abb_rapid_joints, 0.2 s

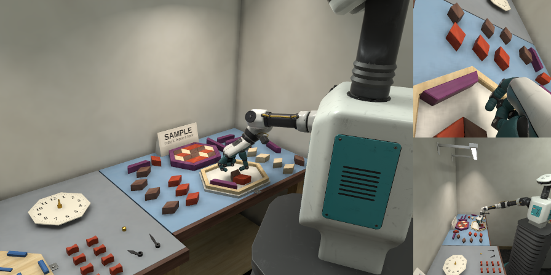R joints -4 65 76 97 -56 -55, 381 -562 48, 0 1 -100, 86 51 0, 29, tips 16 16 107, 16 77 108, 6 43 74, -10 41 64, -21 39 59. Torso joints 446. Base. Camera 30 646 730, 33 -86 -39, -93 -37 2
MoveAbsJ [-3.8,65.2,76.4,96.6,-55.6,-54.6], vmax, fine, tool0;
g_MoveTo 28.7;
Set_thumb [16.1,16.4,106.7];
Set_index [16.2,76.9,107.6];
Set_middle [6.4,43.4,73.6];
Set_ring [-10.2,40.6,64.0];
Set_little [-21.1,38.8,59.2];
Set_torso [445.7];
Set_base [0.0,0.0,0.0];

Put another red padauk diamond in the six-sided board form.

MoveAbsJ [-7.2,63.8,88.3,84.9,-50.3,-36.5], vmax, fine, tool0;
g_MoveTo 28.8;
Set_thumb [16.1,16.0,106.5];
Set_index [16.1,77.2,107.4];
Set_middle [6.5,43.4,73.8];
Set_ring [-10.2,40.6,65.4];
Set_little [-20.7,38.8,59.4];
Set_base [0.1,-0.1,0.0];
